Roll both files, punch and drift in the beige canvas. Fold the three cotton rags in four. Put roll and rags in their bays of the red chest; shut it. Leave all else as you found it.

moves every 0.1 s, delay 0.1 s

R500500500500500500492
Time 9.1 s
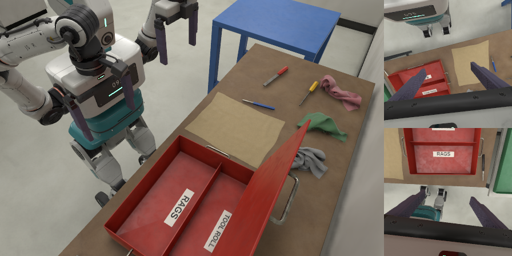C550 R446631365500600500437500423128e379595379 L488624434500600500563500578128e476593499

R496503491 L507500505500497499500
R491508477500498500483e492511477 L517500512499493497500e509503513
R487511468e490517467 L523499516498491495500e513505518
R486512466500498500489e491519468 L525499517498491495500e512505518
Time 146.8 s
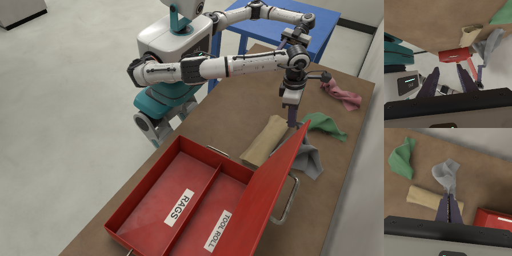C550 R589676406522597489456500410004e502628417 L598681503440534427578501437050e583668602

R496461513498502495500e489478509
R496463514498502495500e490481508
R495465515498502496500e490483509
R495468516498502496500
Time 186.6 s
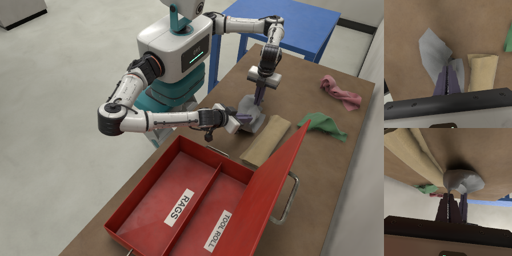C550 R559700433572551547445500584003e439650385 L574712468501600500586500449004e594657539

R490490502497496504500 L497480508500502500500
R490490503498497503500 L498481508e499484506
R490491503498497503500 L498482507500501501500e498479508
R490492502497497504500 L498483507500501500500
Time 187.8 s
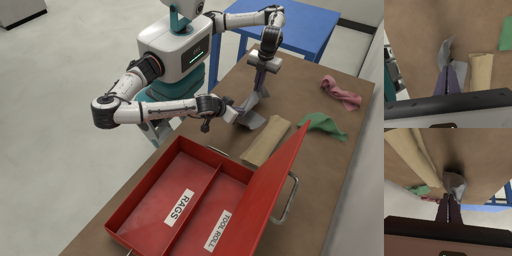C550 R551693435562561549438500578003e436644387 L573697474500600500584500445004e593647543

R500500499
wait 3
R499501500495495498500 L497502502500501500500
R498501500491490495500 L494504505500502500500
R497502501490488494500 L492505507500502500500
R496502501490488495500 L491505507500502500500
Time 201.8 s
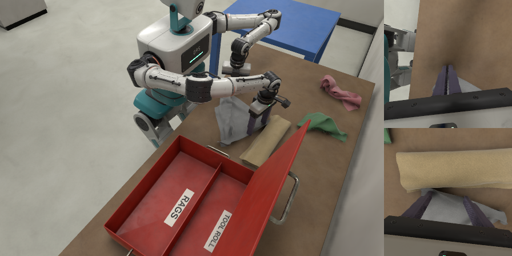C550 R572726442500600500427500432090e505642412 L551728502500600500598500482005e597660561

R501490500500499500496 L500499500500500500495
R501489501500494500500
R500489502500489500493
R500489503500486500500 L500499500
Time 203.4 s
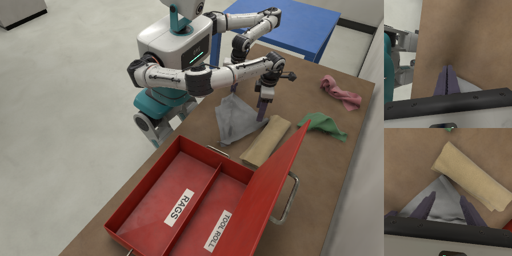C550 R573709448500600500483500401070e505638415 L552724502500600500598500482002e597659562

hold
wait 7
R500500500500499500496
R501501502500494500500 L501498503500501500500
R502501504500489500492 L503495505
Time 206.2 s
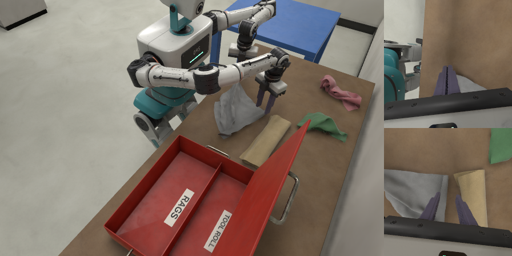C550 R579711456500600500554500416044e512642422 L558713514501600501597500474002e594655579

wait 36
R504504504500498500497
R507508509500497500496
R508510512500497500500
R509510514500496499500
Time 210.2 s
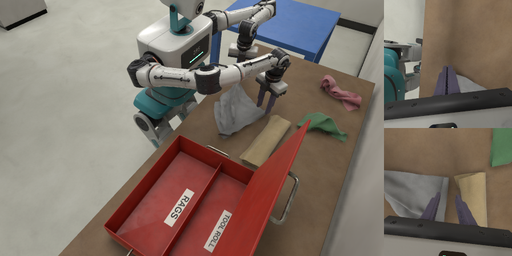C550 R580712458500600500556500417040e514643424 L558713514501600501597500474002e594655579

R509511513500496499500 L500499500499500500500
R509512512500497500496
R507511510500497500500 L500500500
R504511507500497500500
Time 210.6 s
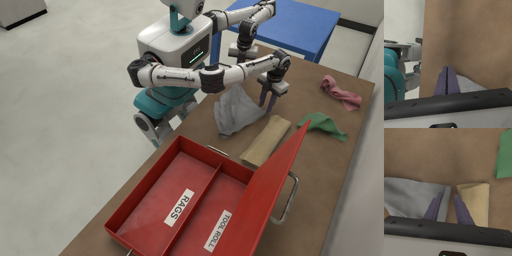C550 R584717464500600500560500420036e518647429 L558713514501600500597499474002e593655580

R502511502
R501511501
R500511500
R500511500e499502499
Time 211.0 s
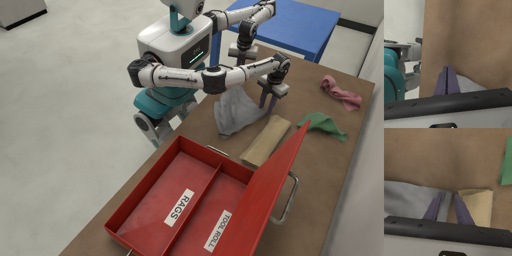C550 R585722466500600500562500422036e519650431 L558713514501600500597499474002e593656580

R500509500
R500507500
hold
hold
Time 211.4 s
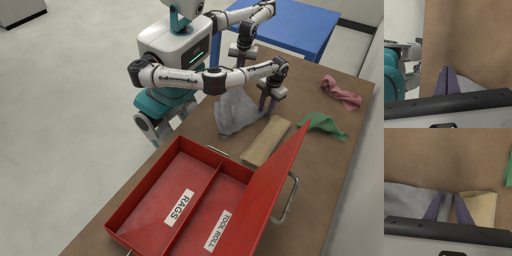C550 R585726466500600500562500422036e519651431 L558713514501600500597499474002e593656580

R500500500500500499494
hold
hold
hold
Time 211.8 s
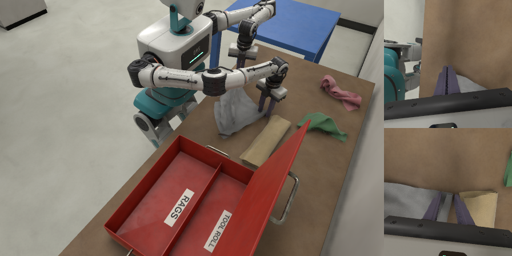C550 R585727466501600500562499422030e519651430 L558713514501600500597499474002e593656580

R500500500500500501494
R501500499
R502500498500500500494
R502500497
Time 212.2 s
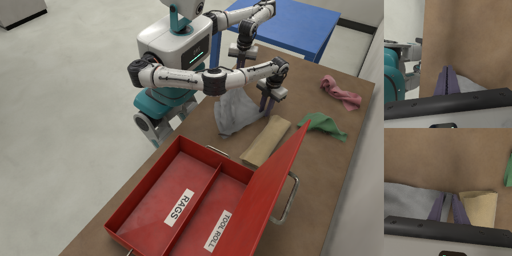C550 R585727466500600500562500422024e519652431 L558713514501600500597499474002e593656580

R502500497500500500493
R502500497
R502500498500500500494
R502500498
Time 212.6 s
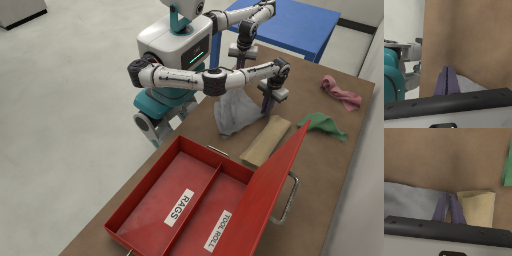C550 R586727464500600500562500422013e519652431 L558713514501600500597499474002e593656580

R503500498500500500495
R503500497500500500495
R502500497500500500495
R502500497
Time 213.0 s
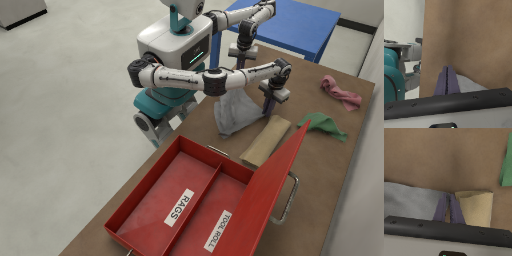C550 R587727463500600500562500422010e520652432 L558713514501600500597499474002e593656580

R502500497
hold
R500499500
R499495502
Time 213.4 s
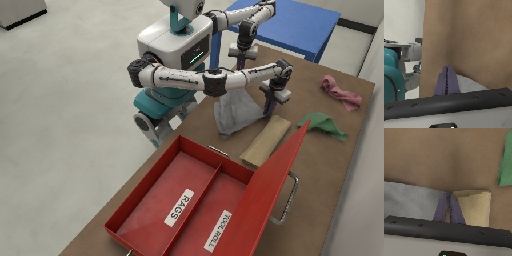C550 R588727462500600500562500422010e520653432 L558713514501600500597499474002e593656580

R498491503
R497488503
R496487504
R497488504
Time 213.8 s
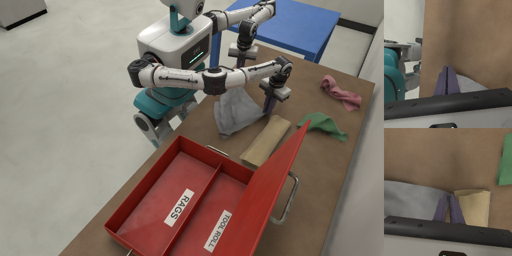C550 R587723463500600500562500422010e519651431 L558713514501600500597499474002e593656580

R498491503
R499495502
hold
hold
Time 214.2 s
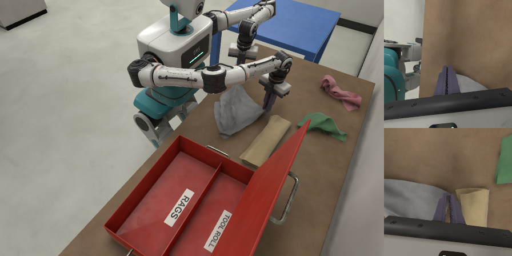C550 R586719465500600500562500422010e519649431 L558713514501600500597499474002e593656580

hold
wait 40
R495492495501504498500e493490489 L500494498501503499500
R490484490501507496500 L500488495502505497500
R487479487502509495500 L500485493502506495500e502484483
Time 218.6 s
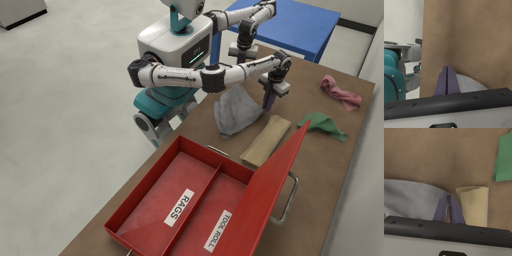C550 R585717463502600500559499419010e518647430 L559711514502600501596498471002e594655579

R487477486502509496500 L500484493501507495500
R485475485502509497500 L500482493501507496500
R484474484502509497500 L500481492502506496500
R483473483502509496500 L500480491502506496500
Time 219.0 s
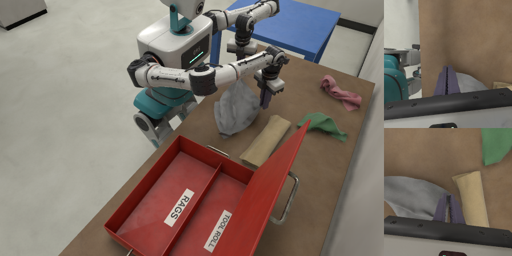C550 R579708458509600502549498413010e509640418 L558704511508600502593493463002e594648571

R483473483501509496500e475483481 L500479491501506496500e495479486
R483474483501508497500e475484484 L501479490501506496500e493474489
R483475484502509497500e475487484 L501479490501507495500e491473490
R484476483501510495500e473488484 L502479489501509494500e489472491
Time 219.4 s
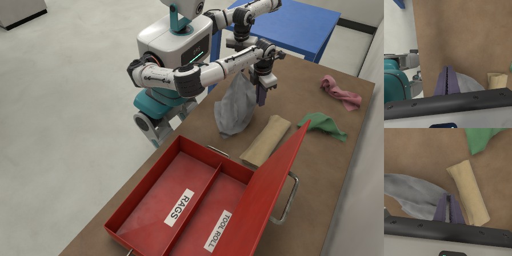C550 R571694449516599503534497406009e497633409 L559694506516599503588488453002e592639564

R483475483500510494500e471487486 L503478487500511493500e488472493
R482475483500511493500 L504476486499511493500e487474494
R482475483500511493500 L505476485499511492500e486475495
R481475482499511494500 L505475484499511492500e484475495
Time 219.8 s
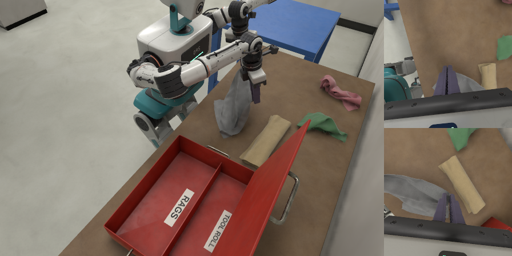C550 R564685443526597501520495402010e484627402 L560685501525597501579480442002e587627561

R481476482499511494500 L505475483500511493500e484476496
R481476483500511493500 L506475482500511493500e484478496
R482477483500511493500 L507476482499511492500e487484495
R483479484500511494500 L506477482499512492500e491489493
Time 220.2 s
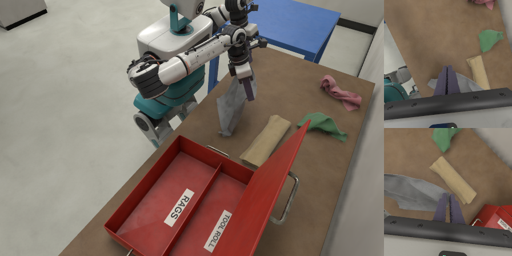C550 R555672434537593494500494400010e470624398 L563673493536593495563471428002e580617559

R484480486499511494500 L506479482499512492500e490489494
R484481486498511494500 L506481481498510493500e488487498
R484482486498510495500 L505482480498509495500e490490498
R485482486498509496500 L505482479498510495500
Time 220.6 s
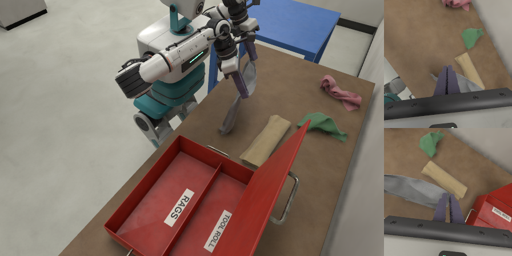C550 R547664428544588486483493402010e458622397 L565663484544589487547464419002e576612557

R485483487498509496500 L505483478497510495500
R484483487497509496500 L505483477497509495500
R484484488497509495500 L505484477497509495500
R486485488498510495500 L505485478497510495500
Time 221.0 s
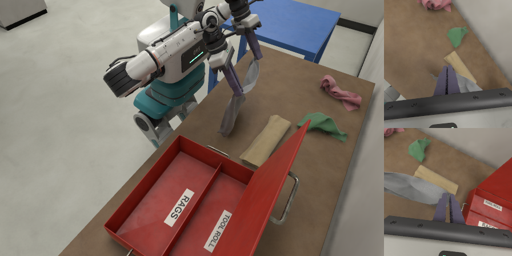C550 R540656422548585476469491405010e450621397 L567656474548585477532459415002e574610554

R487486489498510496500 L505485479497510495500
R488486490497509496500 L504486481497509495500
R489488491497509496500 L503488482497509495500
R490490492497510495500 L503490484497510495500
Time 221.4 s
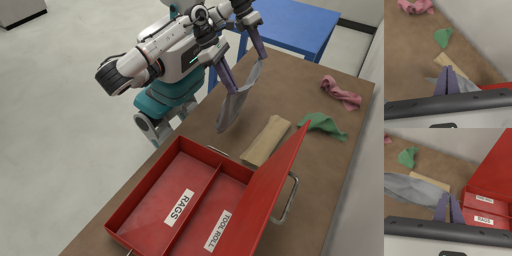C550 R535650417550580466455491411010e444620397 L569649465550580467517453413002e573610551

R492492493498509496500 L503492487497509495500
R496495496499505498500 L501495493498506497500
hold
hold
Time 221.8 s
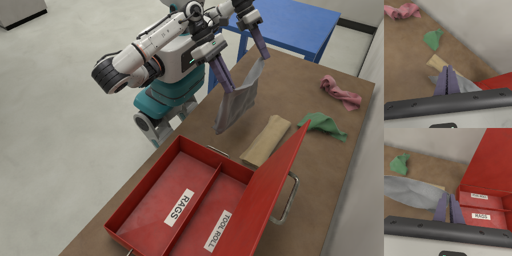C550 R532647415550577459445491417010e442619398 L570647461550576459504450413002e574611551

hold
hold
hold
hold
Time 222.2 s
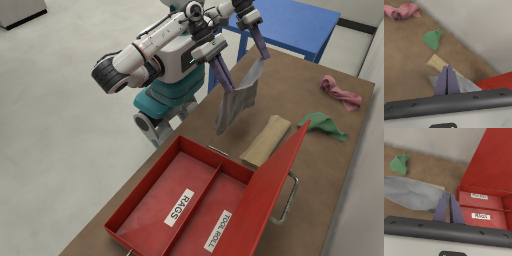C550 R532647415550577459445491417010e442619399 L570647461550576459505450413002e574611551

hold
hold
hold
hold
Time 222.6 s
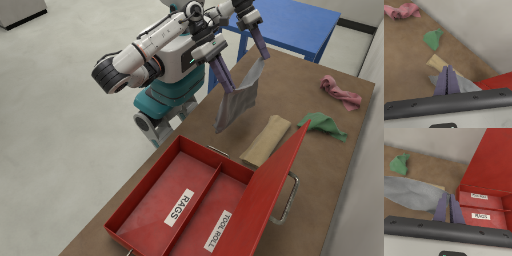C550 R532647415550577459446491417010e442619399 L570647461550576459505450413002e574611551

hold
hold
hold
hold
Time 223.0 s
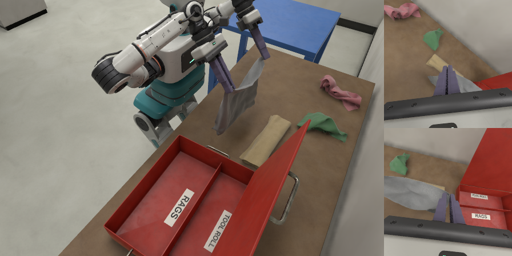C550 R532647415550577459446491417010e442619399 L570647461550576459505450413002e574611551

hold
hold
hold
hold
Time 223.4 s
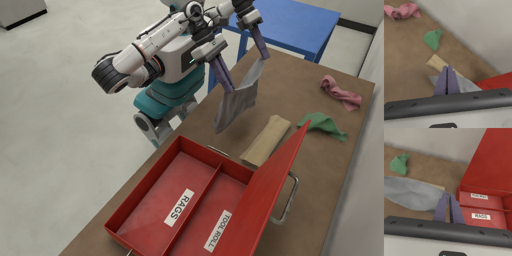C550 R532647415550577459446491417010e442619399 L570647461550576459505450413002e574611551

hold
hold
hold
hold
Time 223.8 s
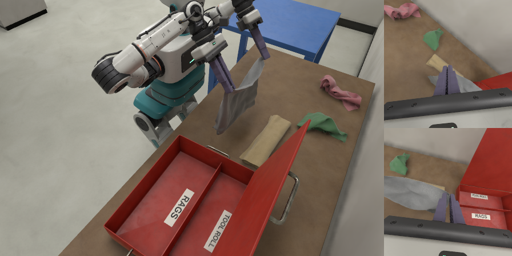C550 R532647415550577459446491417010e442619399 L570647461550576459505450413002e574611551

hold
hold
hold
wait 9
R504505494e499500500 L505505495501500501500
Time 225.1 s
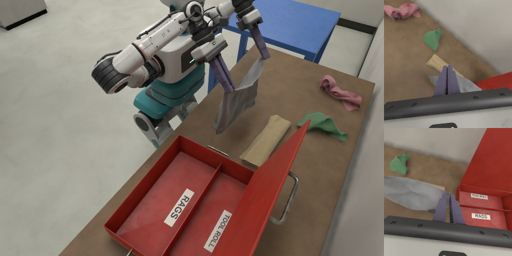C550 R532647415550577459446491417010e442619399 L570647461550576459505450413002e574611551

R508510488501500501500 L510510490
R511513484502500502500 L513513486501500502500e503505492
R512514483502500502500 L514514485501500502500
R511514483 L513515485501500502500
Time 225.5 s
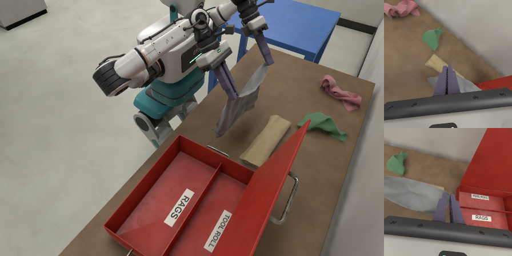C550 R536651409548579461446491417010e443620397 L574651456548578460506452413002e576612549

R511515485501500501500 L512516486501500501500
R508516488501500502500 L509515490501501501500
R505515492501500502500 L506514494501500502500
R501514498501500502500 L502514499502500502500
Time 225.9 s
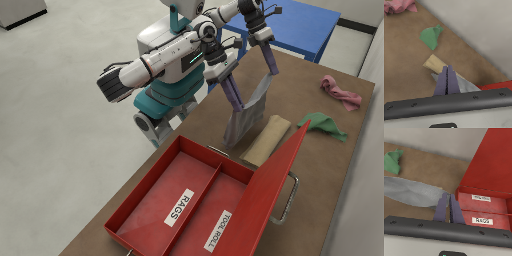C550 R540658403546580462446491416010e445624395 L579658451546580462507454411002e578616545

R496513503502500502500 L497513503502500502500
R493513507502500502500 L493513507502500502500
R491513509502500502500 L491513509502500502500
R490513510502500503500 L490513510502500503500
